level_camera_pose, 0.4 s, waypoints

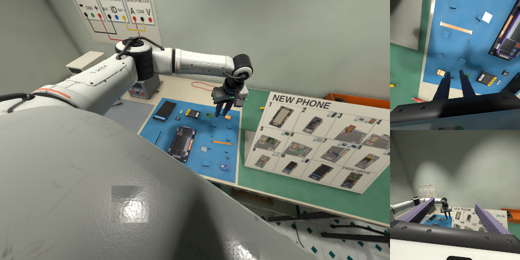R 369 53 -34, -20 7 98, 94 31 16, 128. L 125 462 442, -6 98 20, -98 -2 -21, 28. Base. Head 35 53. Camera 523, 0 80 60, 100 0 0
R592513241480507598594531516128 L531615360494598520402498479028 B500500500 E500500

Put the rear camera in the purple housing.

L542616365507595531404498529028 E499500
